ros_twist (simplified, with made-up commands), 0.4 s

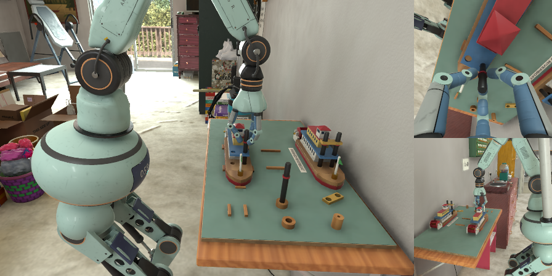R 362 23 122, 0 -1 -100, 100 6 0, 19, tips 0 -19 146, 15 8 145, -14 8 145. Base. Camera 316 -703 451, -9 90 -42, 99 11 1

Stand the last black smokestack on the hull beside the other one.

twist: {linear: {x: 0.000, y: 0.000, z: 0.009}, angular: {x: 0.00, y: 0.00, z: 0.00}}
gripper: {position: 0.029}
thumb: {thumb_x: 0.000, thumb_y: -0.007, thumb_z: 0.000}
index: {index_x: 0.008, index_y: 0.005, index_z: 0.001}
middle: {middle_x: -0.009, middle_y: 0.004, middle_z: 0.001}
cmd_vel: {linear: {x: 0.000, y: 0.000}, angular: {z: 0.000}}
